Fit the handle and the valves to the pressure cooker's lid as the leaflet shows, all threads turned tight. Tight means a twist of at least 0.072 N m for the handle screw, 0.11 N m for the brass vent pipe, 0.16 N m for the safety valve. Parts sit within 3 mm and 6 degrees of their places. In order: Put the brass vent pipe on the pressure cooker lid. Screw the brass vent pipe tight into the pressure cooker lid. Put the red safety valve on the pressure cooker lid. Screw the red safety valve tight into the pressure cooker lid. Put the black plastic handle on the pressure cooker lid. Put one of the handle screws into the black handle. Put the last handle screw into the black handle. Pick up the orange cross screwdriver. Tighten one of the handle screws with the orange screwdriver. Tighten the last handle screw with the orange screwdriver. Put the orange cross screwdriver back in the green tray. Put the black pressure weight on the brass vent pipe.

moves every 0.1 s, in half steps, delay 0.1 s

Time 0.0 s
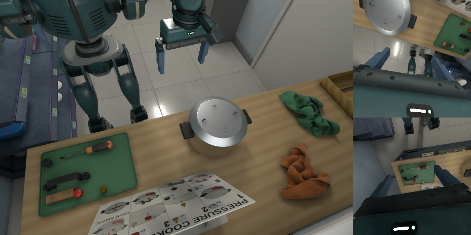C559 R405588345501600500591499541110e330547343 L510590342500600500409500459110e519549415

hold
B501501500
B502504501
B504508502
B506513503
B507517504
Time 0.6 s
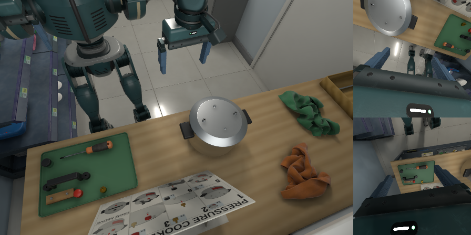C559 R408588345501600500591499541110e334547343 L513590343500600500409500458110e523549416

B509520505
B511523506
B512527507
B513530507
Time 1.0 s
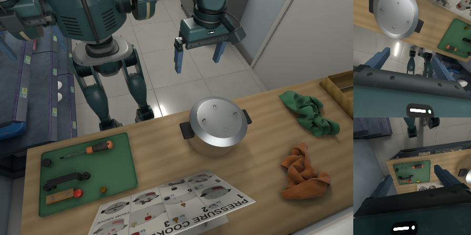C559 R420588345501600500591499542110e347547342 L525590344500600500410500457110e534549418

B515532507
B516533508
B516535509
B516537509
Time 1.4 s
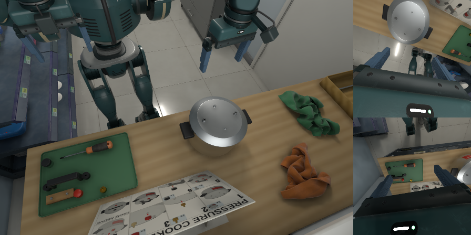C559 R438588345501600500590499545110e366547340 L543590347500600500411500455110e551549421

B517537509
B517537509
B517537509
B516537509
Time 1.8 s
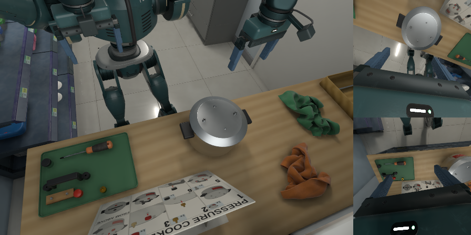C559 R459588346501600500588499547110e386547339 L564590351500600500412500452110e570549425

B516535509
B515533508
B515531507
B514529507
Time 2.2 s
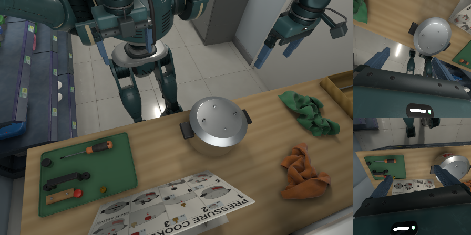C559 R478588347501600500587499549110e405547338 L583590355500600500413500450110e586549429

B512527507
B510524506
B509520504
B507515504
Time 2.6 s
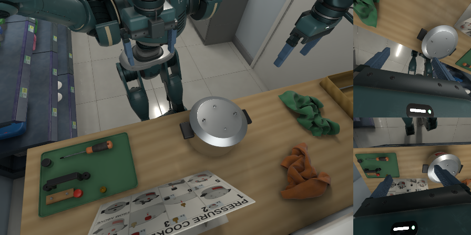C559 R492588349501600500586499551110e419547338 L597590358500600499414500448110e598549432

B506512503
B504508502
B502504501
hold
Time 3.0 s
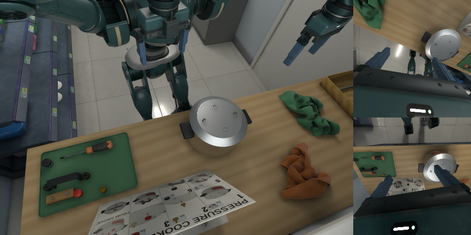C559 R498588349501600500586499552110e424547338 L603590360500600500415500448110e603549433

hold
hold
hold
R499504496500500500460 L499500504
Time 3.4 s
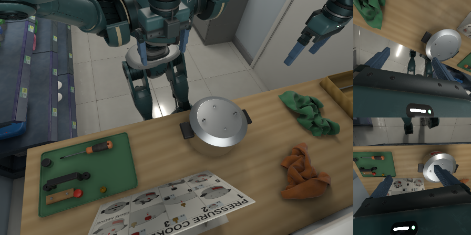C559 R498588349501600500586499552110e424547338 L603590360500600500415500448110e602549433

R486520481500502500460 L492500521
R474540462500504500460 L485500540
R462558445500506500460 L480500558
R456568432500506500460e450552488 L476498572
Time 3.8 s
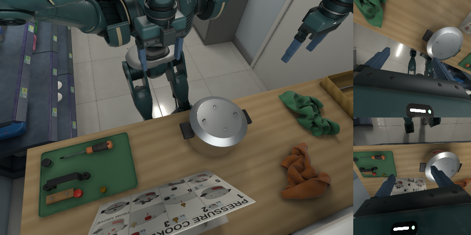C559 R494594343501600500587499550084e418554336 L600590366500600499415500448110e605549442

R453572429500506500460e450552494 L474498579
R453572429500506500461 L473500582
R453574429500508500500 L474500579e509512569
R453574429499508503500 L476500572e505510563
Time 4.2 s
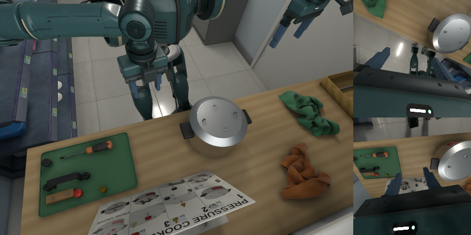C559 R484611327501600501589499546048e407566334 L595590383501600499415500448110e608551458

R453572429498506501500 L479500561
R452572427498506501500 L484500545
R452572427500508500500 L493500523
R452572427500508500500
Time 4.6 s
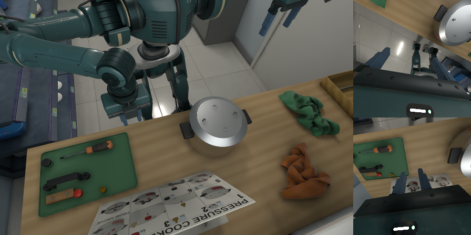C559 R473627311501600500591499541032e400576335 L591590395500600499415500448110e609554466

R454572426498508501500e490526501
R453574429498506501500e496518499
R453572429500506500500
R453572429500508500500
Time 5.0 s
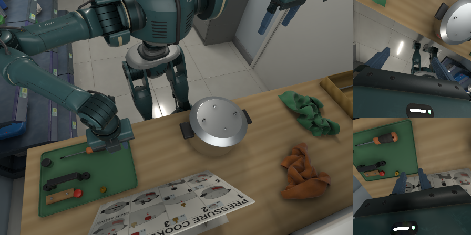C559 R462644294500600501593500536032e399582335 L591590395500600499415500448110e609554466

R455572428498508501500
R455568430498506501500
R463558440498506501500e518526484
R473544454
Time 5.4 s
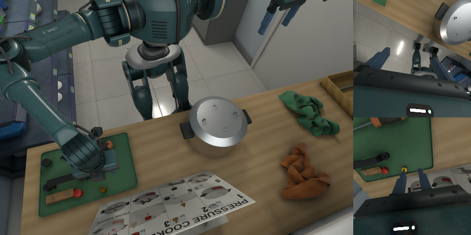C559 R452659279500600501595500531032e402587332 L591590395500600499415500448110e609554466

R486522475
hold
R502498499500502500500
hold
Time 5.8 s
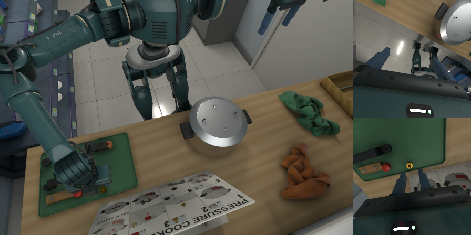C559 R449664274500600500596500529032e404588331 L591590395500600499415500448110e609554466

L500500500
hold
hold
R497524499
R493548498
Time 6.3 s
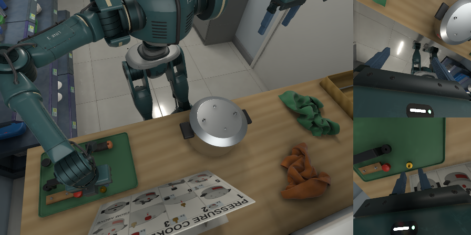C559 R449664274500600500596500529032e404589331 L591590395500600499415500448110e609554466

R491564497
R491568497
R493558498
R496542499
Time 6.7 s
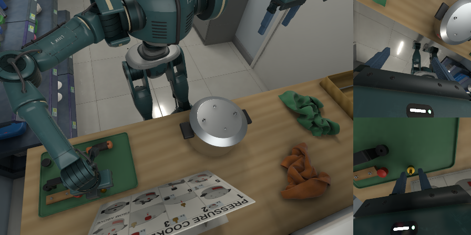C559 R447678273500600500596500529032e407593329 L591590395500600499415500448110e609554466

R497522499
hold
R500500500
hold
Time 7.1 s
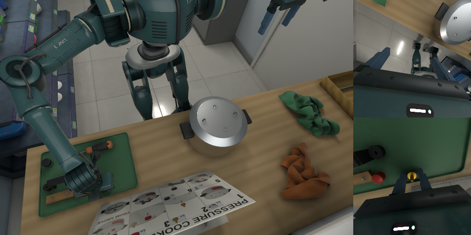C559 R447682273500600500596500529032e407594329 L591590395500600499415500448110e609554466

R500500500500500500468
hold
hold
hold
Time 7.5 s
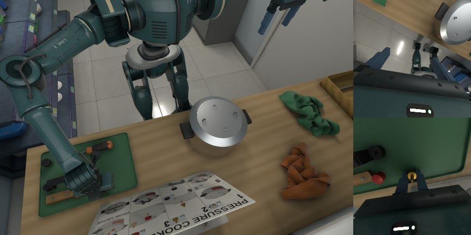C559 R447682273500600500596500529021e407594329 L591590395500600499415500448110e609554466

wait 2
R504476501
R514452504500498500500
R542444521500492500500e497476503
R573448534500484500500e513472494
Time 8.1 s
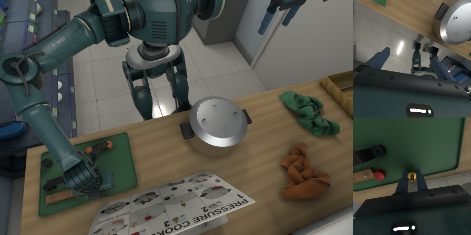C559 R449676274500600500595500530021e406591329 L591590395500600499415500448110e609554466

R592454541500480500500
R595458544500480500500
R598460545500480500500
R597460543502480499500
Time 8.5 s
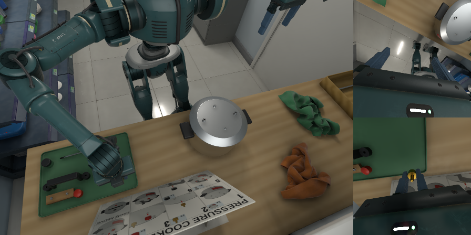C559 R469666284500600499590501544021e413587326 L591590395500600499415500448110e609554466

R597460543502482499500e555476481
R598460545500482500500e560470484
R597460543500480500500
R597460543500480500500
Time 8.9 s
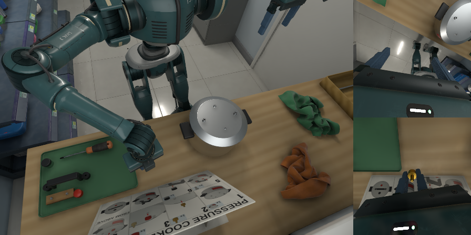C559 R491657294499600500582501557021e426581322 L591590395500600499415500448110e609554466

R597460543499480498500
R597460543502480499500
R597460543502482499500
R597460543500482500500e583476504
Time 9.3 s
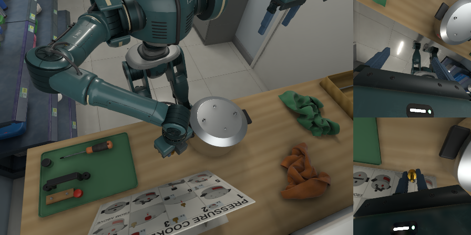C559 R513648304500600500573500569021e443578321 L591590395500600499415500448110e609554466

R597460543500480500500e586476509
R597460543499480498500
R597460543499480498500
R597460543500480500500
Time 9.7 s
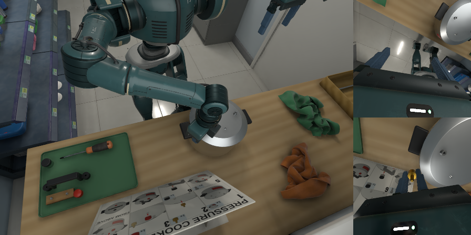C559 R535639314500600500562500579021e463574323 L591590395500600499415500448110e609554466

R595462544500482500500
R588468540500484500500
R563488527499488498500
R534510515499492498500
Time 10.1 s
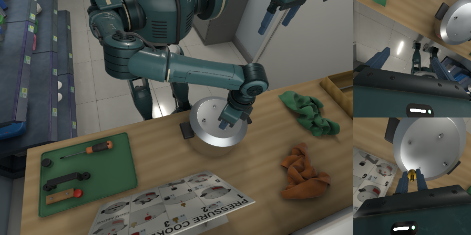C559 R555631323499600500551500586021e480573330 L591590395500600499415500448110e609554466

R514512506
hold
R500500500
hold
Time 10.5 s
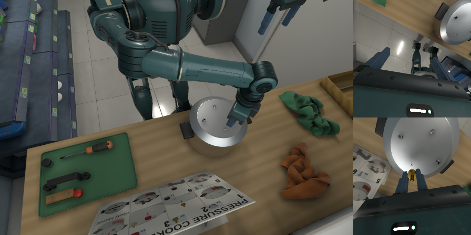C559 R558633324500600500549500587021e482574331 L591590395500600499415500448110e609554466

hold
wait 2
R498520501
R496542501e499512496
R496548501
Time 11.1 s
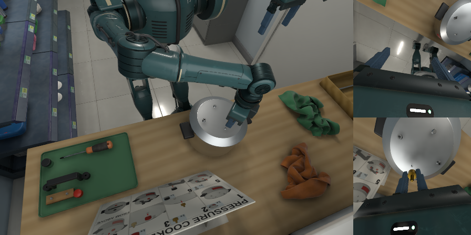C559 R557638325500600500549500587021e482576330 L591590395500600499415500448110e609554466

R498544501
R498534501
R500522500
R500510500
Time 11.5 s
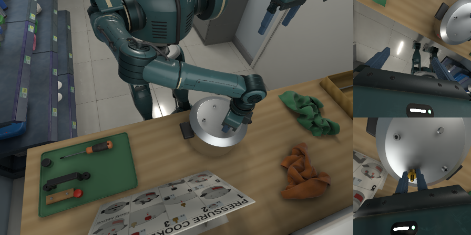C559 R557645325500600500549500587021e482579330 L591590395500600499415500448110e609554466

R500504500
hold
hold
R500504500500548500500
R500504500500598500500
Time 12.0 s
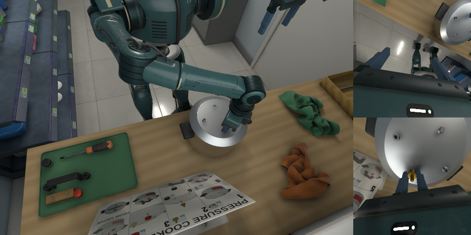C559 R557645325500600500561500579021e482579330 L591590395500600499415500448110e609554466

R500504500498616501500
R498504501498618501500e504484505
R498504501498618501500
R498504501498618501500
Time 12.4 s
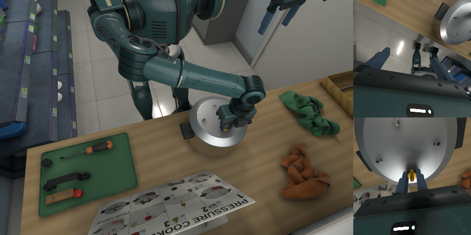C559 R557645325500600500600500503021e482576331 L591590395500600499415500448110e609554466

R498504501500618500500e506484506
R498504501501616502500
R498504501501616502500
R498504501498618501500
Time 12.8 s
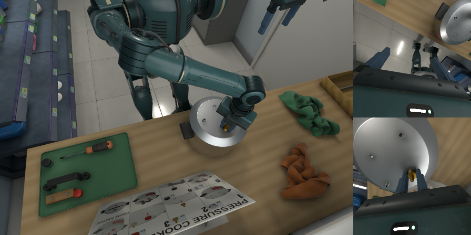C559 R557645325501600500566500425021e483573332 L591590395500600499415500448110e609554466

R498504501499618503500e508482512
R498504501501618502500
R499504503499618503500
R499504503499618503500
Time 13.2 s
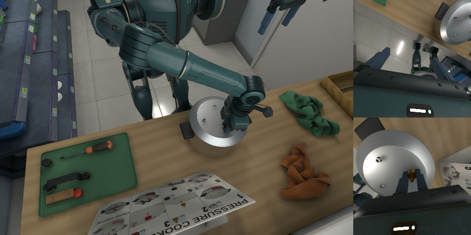C559 R557645325500600500483500401021e485569334 L591590395500600499415500448110e609554466

R499504503500618500500e509480514
R499504503498618501500e505488509
R497504503499618503500
R499504503501616502500e503500501
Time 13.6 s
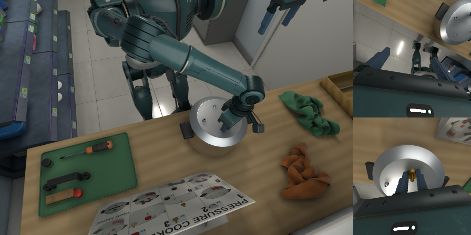C559 R557645324501600500413500451021e486566336 L591590395500600499415500448110e609554466

R499504503501616502500e502502499
R499504503501618502500e501506497
R499504503499618503500
R499504503499618503500e503502501
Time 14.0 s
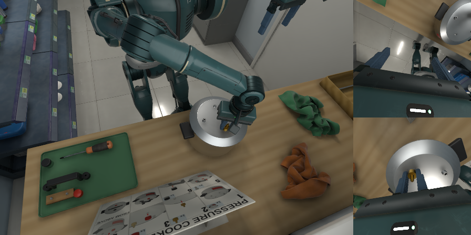C559 R557645324501600500407501537021e486566337 L591590395500600499415500448110e609554466

R499506503501618502500
R499506503501616502500
R499506503501616502500
R499506503501610502500
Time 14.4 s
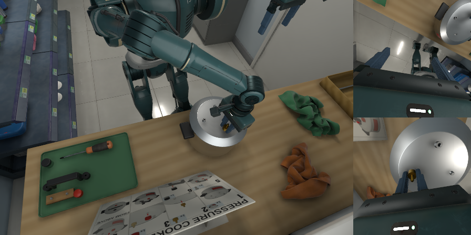C559 R557645324501600500470500595021e487564338 L591590395500600499415500448110e609554466

R499506503501568502500
R499506503501524502500
hold
hold
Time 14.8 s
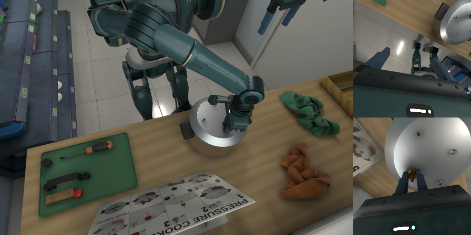C559 R557645324500600500500500600021e488563340 L591590395500600499415500448110e609554466

R499504503501500502511
R499502503501492502500
R498500501500452500500
R500498500502410499500
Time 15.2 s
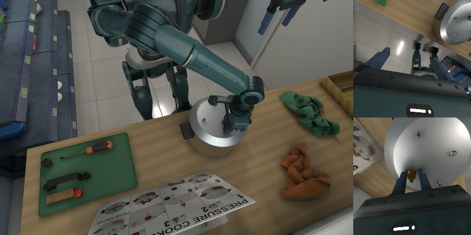C559 R557646325500600500485500599032e488564339 L591590395500600499415500448110e609554466

R500500500502392499500
R502500499502388499500
R500500500502388499500
R500500500499388498500
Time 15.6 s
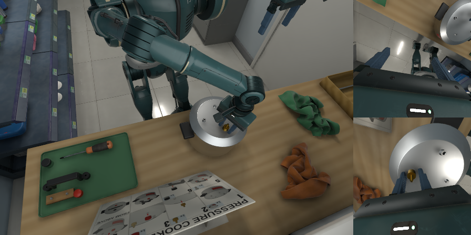C559 R557646325500600500416500554032e486568335 L591590395500600499415500448110e609554466

R500500500499388498500
R500500500502388499500
R500500500502388499500
R499500498500388500500
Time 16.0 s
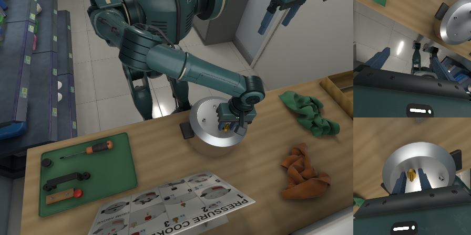C559 R557646325500600500404500472032e484572333 L591590395500600499415500448110e609554466

R500500500500388500500e501510496
R502500499502388499500
R502500499502388499500
R500502500500388500500
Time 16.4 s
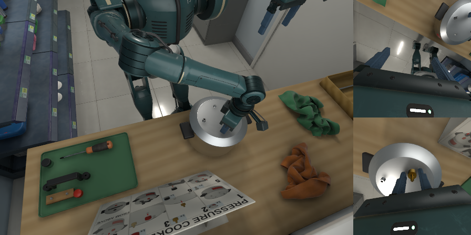C559 R557646325500600500459500409032e483575331 L591590395500600499415500448110e609554466

R500500500500388500500
R500500500502388499500
R500500500502390499500
R500500500500390500500
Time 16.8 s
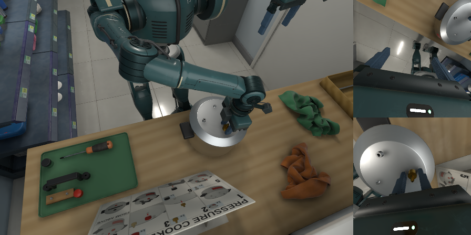C559 R557646325500600500541500409032e482578330 L591590395500600499415500448110e609554466

R500500500500388500500e499506498
R500500500502388499500
R500500500502388499500
R500500500500396500468
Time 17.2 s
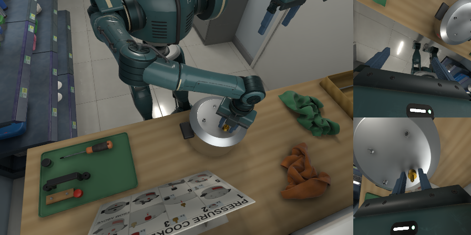C559 R557646325500600500596500471032e482581329 L591590395500600499415500448110e609554466

R500500500500434500500
hold
hold
R500500500500508500500
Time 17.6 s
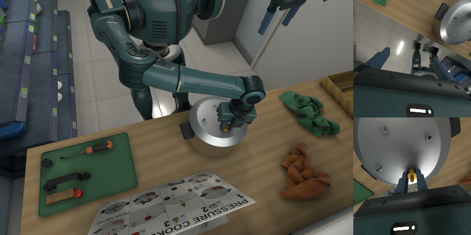C559 R557646325500600500600500500021e481582329 L591590395500600499415500448110e609554466

R500500500500548500500
R500500500500590500500
R498500501500608500500e506482505
R498500501498612501500
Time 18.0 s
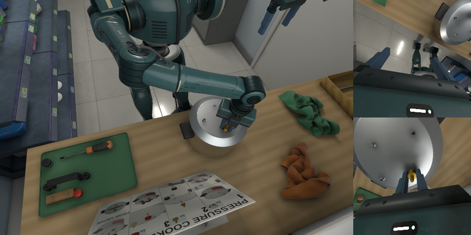C559 R557646325501600500584500446021e482579329 L591590395500600499415500448110e609554466

R498500501499614503500
R498500501500612500500
R498500501498612501500
R498502501499612503500
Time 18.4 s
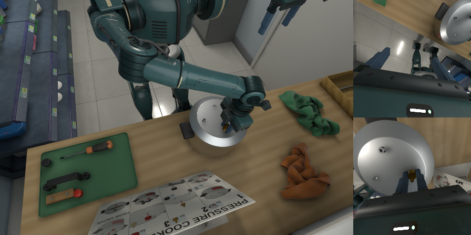C559 R557646325500600500514500401021e482577330 L591590395500600499415500448110e609554466

R498502501498612501500
R498502501498614501500
R498502501498612501500e505480509
R499502503499612503500
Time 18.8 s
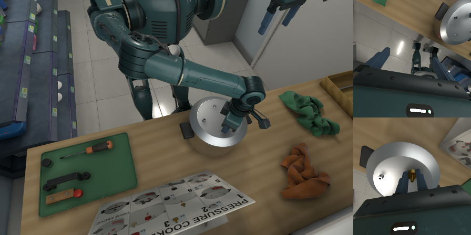C559 R557646324501600500434500425021e483574332 L591590395500600499415500448110e609554466

R499502503499612503500
R499502503499612503500
R499502503499612503500
R499502503499612503500
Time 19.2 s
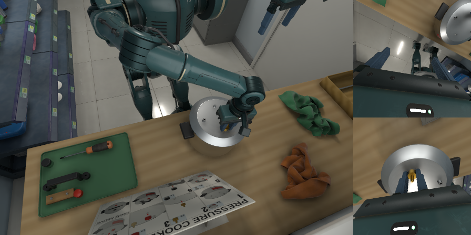C559 R557646324500600500400500501021e484571333 L591590395500600499415500448110e609554466

R499502503499612503500e509478516
R499502503499612503500
R499502503499612503500
R499502503501614502500
